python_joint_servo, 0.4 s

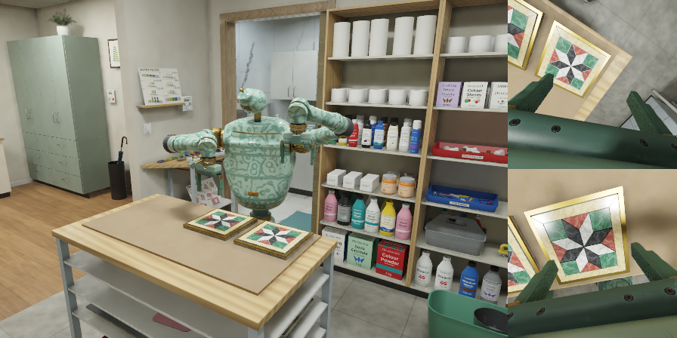R joints 99 26 -84 92 133 -120 -55, 497 -102 1062, 0 0 -100, -30 -95 0, 110. L joints 126 48 -94 89 161 -137 96, 482 285 1218, 0 0 -100, 0 100 0, 110. Torso joints 341. Base. Camera 1872 508 1555, -93 -27 -26, -28 96 0
right.servo_j([1.723, 0.455, -1.462, 1.613, 2.313, -2.089, -0.967])
right.gripper.move(0.110)
left.servo_j([2.194, 0.832, -1.644, 1.557, 2.818, -2.396, 1.670])
left.gripper.move(0.110)
torso.move(0.341)
base.move(0.000, 0.000, 0.000)

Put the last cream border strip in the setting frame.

finish()
